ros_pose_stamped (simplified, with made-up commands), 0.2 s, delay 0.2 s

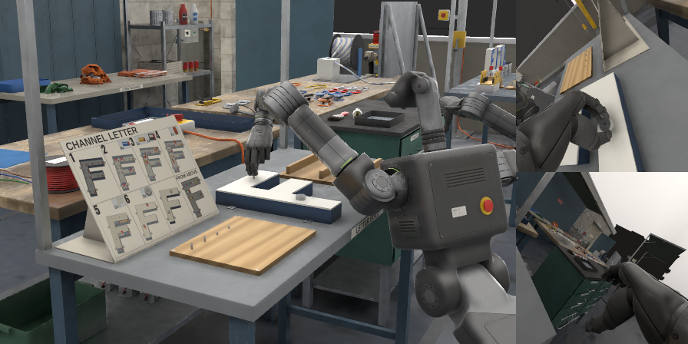R 480 -396 160, 60 -22 -77, 72 -26 64, 86, tips 15 -4 124, 21 98 125, 4 97 125, -13 98 122, -27 94 107. L 536 322 60, 0 0 -100, 73 -69 0, 18, tips 15 -28 124, 24 -61 126, 6 -61 125, -10 -43 56, -22 -42 51. Base. Camera -1150 1290 566, 84 -49 -25, -50 -86 1
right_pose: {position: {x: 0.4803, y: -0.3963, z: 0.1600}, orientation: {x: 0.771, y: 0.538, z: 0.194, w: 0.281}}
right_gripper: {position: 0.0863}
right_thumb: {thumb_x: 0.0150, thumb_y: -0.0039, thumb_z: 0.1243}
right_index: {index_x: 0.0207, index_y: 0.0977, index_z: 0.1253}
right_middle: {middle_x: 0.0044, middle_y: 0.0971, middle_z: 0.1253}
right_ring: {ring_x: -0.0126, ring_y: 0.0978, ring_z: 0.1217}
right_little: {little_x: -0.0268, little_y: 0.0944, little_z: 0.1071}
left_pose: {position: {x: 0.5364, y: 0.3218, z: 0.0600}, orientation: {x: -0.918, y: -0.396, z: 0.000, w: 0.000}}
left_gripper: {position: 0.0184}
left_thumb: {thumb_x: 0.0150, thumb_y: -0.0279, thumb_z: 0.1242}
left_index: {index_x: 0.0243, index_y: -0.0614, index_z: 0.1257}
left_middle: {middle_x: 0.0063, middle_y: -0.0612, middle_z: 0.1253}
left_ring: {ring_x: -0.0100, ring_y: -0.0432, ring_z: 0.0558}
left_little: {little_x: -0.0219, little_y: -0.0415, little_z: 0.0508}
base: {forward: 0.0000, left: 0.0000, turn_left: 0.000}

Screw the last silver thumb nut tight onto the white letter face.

right_pose: {position: {x: 0.4800, y: -0.3964, z: 0.1602}, orientation: {x: 0.771, y: 0.538, z: 0.194, w: 0.281}}
right_thumb: {thumb_x: 0.0151, thumb_y: -0.0033, thumb_z: 0.1243}
right_index: {index_x: 0.0206, index_y: 0.0978, index_z: 0.1253}
right_middle: {middle_x: 0.0045, middle_y: 0.0964, middle_z: 0.1253}
right_ring: {ring_x: -0.0125, ring_y: 0.0973, ring_z: 0.1216}
right_little: {little_x: -0.0275, little_y: 0.0978, little_z: 0.1052}
left_pose: {position: {x: 0.5364, y: 0.3241, z: 0.0584}, orientation: {x: -0.918, y: -0.396, z: 0.000, w: 0.000}}
left_gripper: {position: 0.0036}
left_thumb: {thumb_x: 0.0181, thumb_y: -0.0478, thumb_z: 0.1182}
left_index: {index_x: 0.0214, index_y: -0.0476, index_z: 0.1207}
left_middle: {middle_x: 0.0061, middle_y: -0.0548, middle_z: 0.1229}
left_ring: {ring_x: -0.0102, ring_y: -0.0435, ring_z: 0.0556}
left_little: {little_x: -0.0215, little_y: -0.0415, little_z: 0.0508}
base: {forward: 0.0000, left: -0.0001, turn_left: 0.000}
